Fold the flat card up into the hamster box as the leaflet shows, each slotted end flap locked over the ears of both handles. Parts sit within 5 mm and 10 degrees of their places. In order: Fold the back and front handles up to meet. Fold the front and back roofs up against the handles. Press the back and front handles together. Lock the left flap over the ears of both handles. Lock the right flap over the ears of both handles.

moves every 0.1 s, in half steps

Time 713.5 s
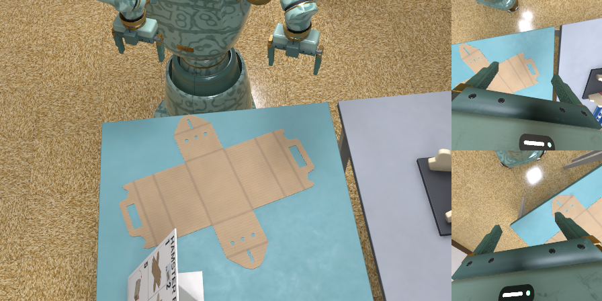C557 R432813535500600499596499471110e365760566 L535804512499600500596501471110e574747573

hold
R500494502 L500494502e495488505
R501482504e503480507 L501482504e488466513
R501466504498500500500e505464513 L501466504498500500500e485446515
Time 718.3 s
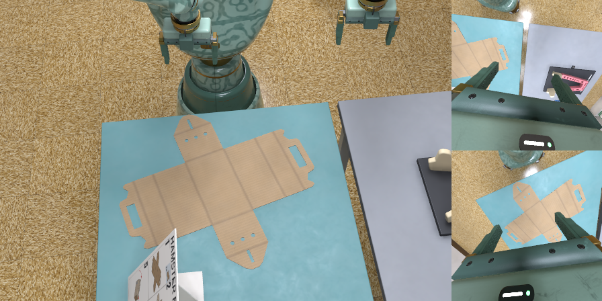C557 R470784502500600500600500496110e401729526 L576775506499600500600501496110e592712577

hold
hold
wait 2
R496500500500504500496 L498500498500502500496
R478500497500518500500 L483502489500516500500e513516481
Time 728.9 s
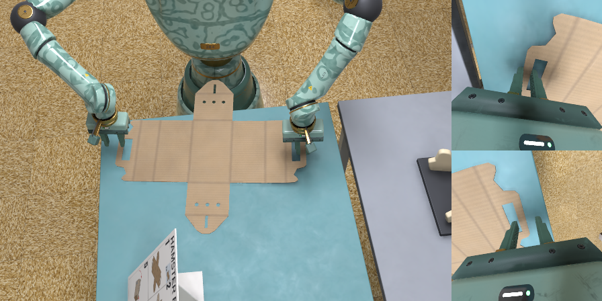C557 R409861491500600500400500505035e361779539 L544864485507600500400507504016e575755518

R518536497498498500500
R506524500
R500514502
R498512502
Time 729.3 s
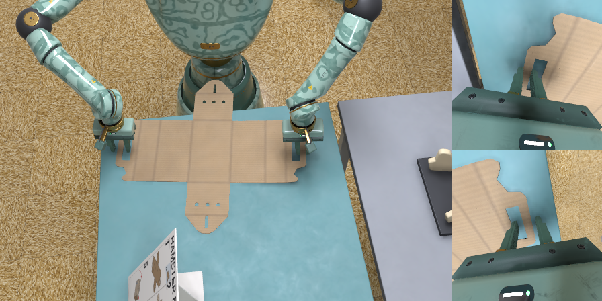C557 R411866491500600499400500504035e363782537 L544864485507600500400507504016e574755518

R498512502502500500474
hold
hold
R500500498500500500500 L500498500500500500500
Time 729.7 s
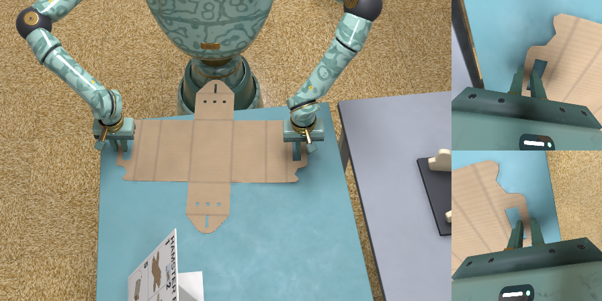C557 R411866491501600500400501504015e363782537 L544864485507600500400507504016e575755518

hold
hold
R500500500500500500510
hold
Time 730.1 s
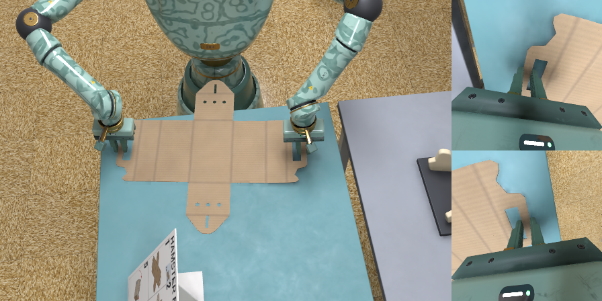C557 R411866491501600500400501504015e363782537 L544864485507600500400507504016e575754518

R500502500500500500507 L500500500
hold
R500504500
hold
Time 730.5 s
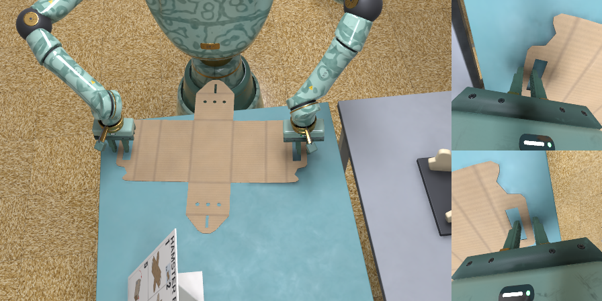C557 R411866491501600500400501504025e363782537 L544864485507600500400507504016e575755518

R498504500500500500483
hold
R500500500
hold
hold
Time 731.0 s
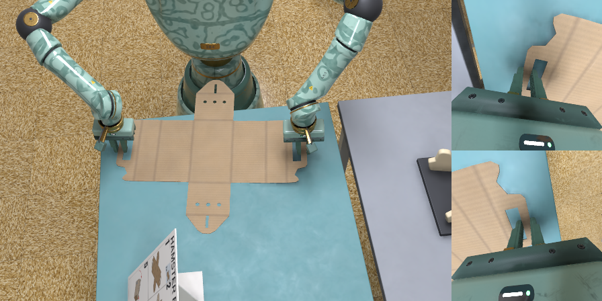C557 R411866491501600500400501504015e363782537 L544864485507600500400507504016e575755518

R500500500500500500510
hold
hold
R500502502
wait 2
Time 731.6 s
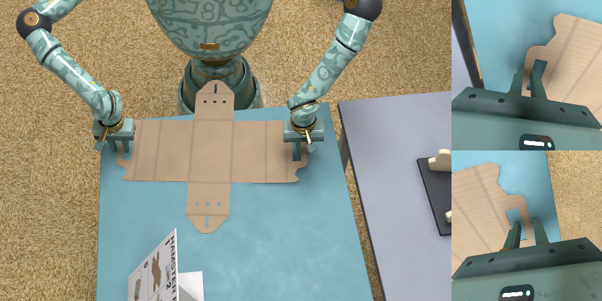C557 R411866490501600499400501504025e363782537 L544864485507600500400507504016e575755518

R500502502500500500484
hold
hold
R500504500
hold
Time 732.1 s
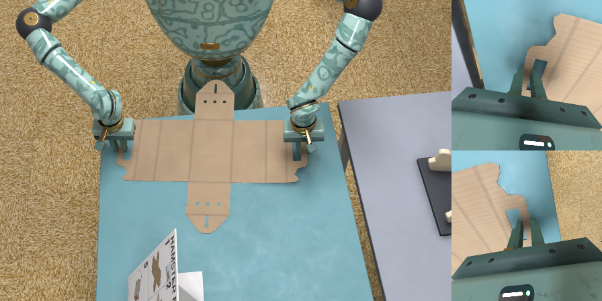C557 R411866491501600499400501504016e363782537 L544864485507600500400507504016e575755518

R500498502502500506500
R500490504503500514500
R500488504
R500492502500500504500
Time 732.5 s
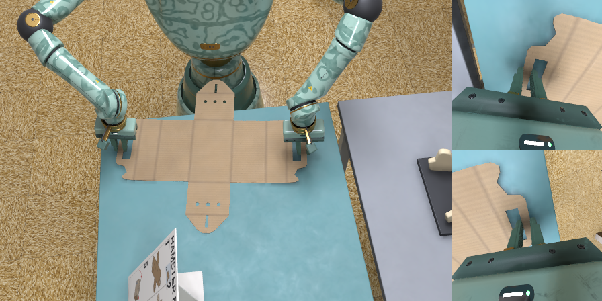C557 R411865491494600500400494504016e364781535 L544864485507600500400507504016e575755518

hold
hold
L500500500500500500518
hold
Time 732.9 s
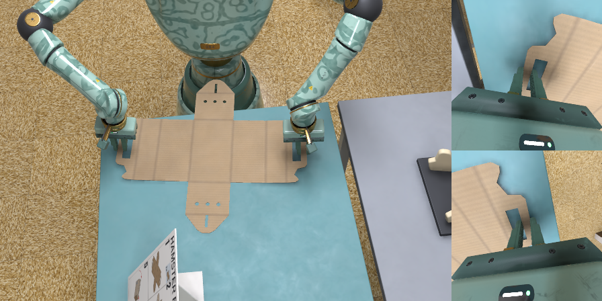C557 R411865491494600500400494504016e364781535 L544864484507600500400507504027e575755518

hold
L500498502
L500496502
L498476504500498506500
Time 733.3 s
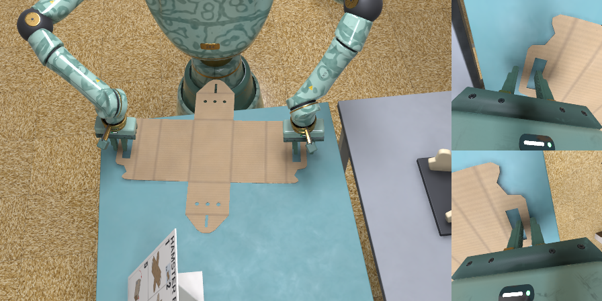C557 R411865491494600500400494504016e364781535 L544864485506600500400506504034e575754518

L499450510501498514500
L511424509501498512500
L528410505
L552416499
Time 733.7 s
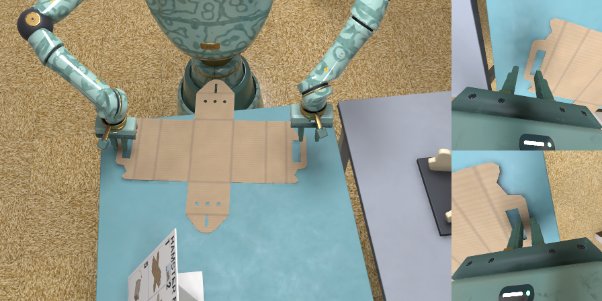C557 R411865491494600500400494504016e364781535 L548847486500600499400500503034e584746526

L574428498
L592444499
L600458499
L570476498502500500500
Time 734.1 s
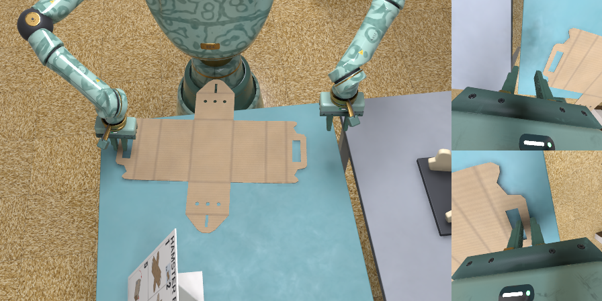C557 R411865491494600500400494504016e364781535 L567836485499600500400499503034e596743539

hold
L504498500
hold
hold
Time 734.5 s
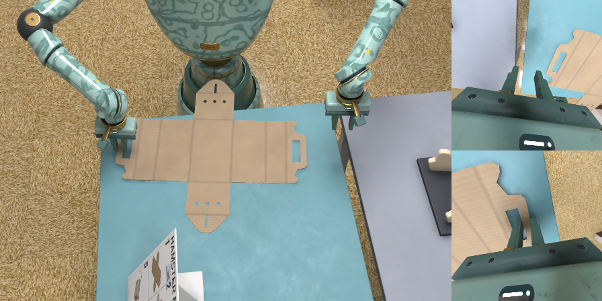C557 R411865491494600500400494504016e364781535 L569836485500600500400500503034e597744541

hold
L502500500
L506498502
L518494503498496498500
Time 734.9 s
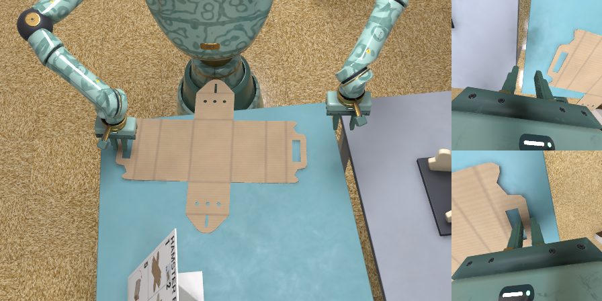C557 R411865491494600500400494504016e364781535 L569836485500600500400500503034e598744541

L532490506498492496500
L547486510498488496500
L559484513498486494500e520494533
L567484518498482494500e522492541
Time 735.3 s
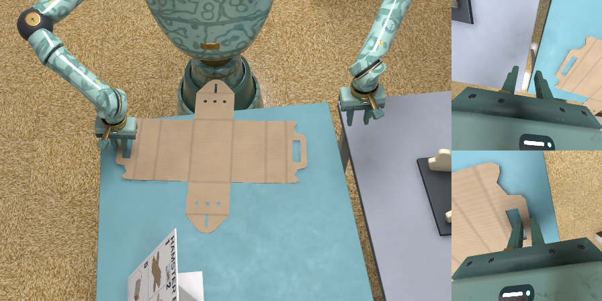C557 R411865491494600500400494504016e364781535 L581832487503600498400503493034e601743547

L573484526498478496500e527498549
L576488534498476496500e529502555
L576494540498476496500
L570502544500476500500
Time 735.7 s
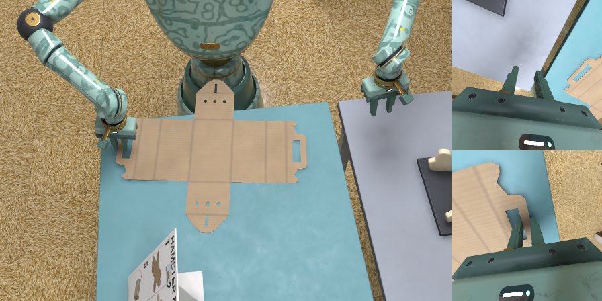C557 R411865491494600500400494504016e364781535 L595830494506600497403505478034e608744559

L559512549502474502500
L547524550502476504500
L531534548502478508500
L510544544505482512500e518556539
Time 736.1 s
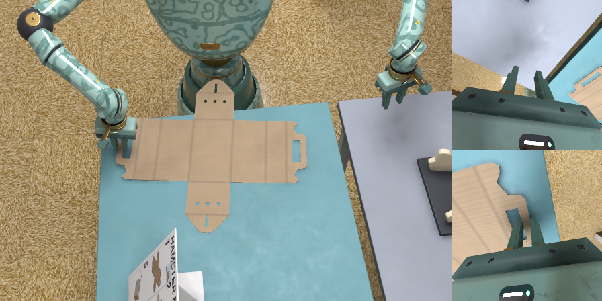C557 R411865491494600500400494504016e364781535 L605836505500600499409500459034e614753571

L490552537505486514500e516572533
L469556524507492514500e511578517
L451556513507498514500e504584506
L434554502505502514500e496586492
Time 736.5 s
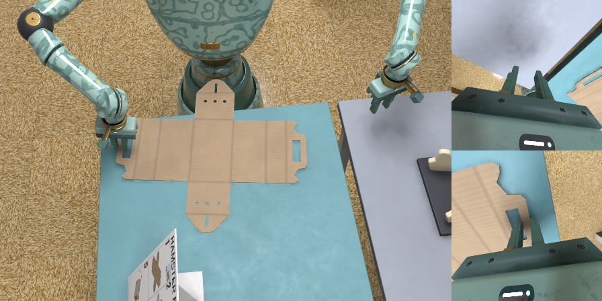C557 R411865491494600500400494504016e364781535 L599847509490599503411493454034e616770575

L421546488503508512500e491572476
L411538477503514510500e484566459
L404528469502516508500e479558451
L404516465500520504500e475548443
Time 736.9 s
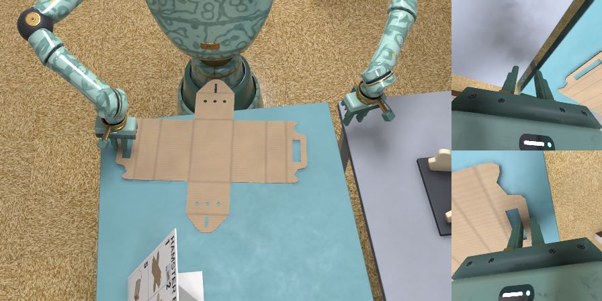C557 R411865491494600500400494504016e364781535 L577856504483598507408486464034e613785568

L408506463498522502500e471536437
L414498463496522498500e469524436
L418492462494524494500e466514434
L428486464494524492500e467506436
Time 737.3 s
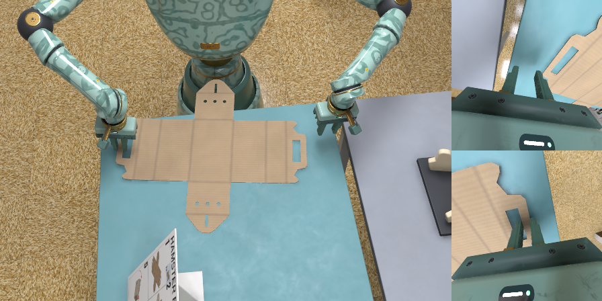C557 R411865491494600500400494504016e364781535 L561856496486599507403487479034e606791553

L438482467494522492500e469498442
L444480471493520490500e469492446
L455478474493518488500e471488453
L465480478491514490500e476486461
